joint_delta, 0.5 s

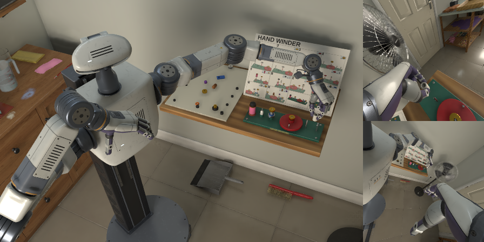R joints -66 130 126 118 -49 89 -172, 299 -118 458, -1 0 -100, 18 98 0, 96, tips 15 -12 123, 21 106 124, 4 106 125, -13 107 122, -28 104 102. L joints 67 83 -78 53 133 -60 -47, 492 658 103, 1 -27 -96, -99 12 -4, 6, tips 15 -32 124, 16 -60 125, 7 -45 63, -10 -43 56, -22 -42 51. Torso joints 694. Base. Camera 935 -439 1186, -55 46 -70, 70 71 -9

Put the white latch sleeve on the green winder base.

Rt500500500 L498476502465492515510494t501495499i501506498m500500500r500500500l501500500 B500500500
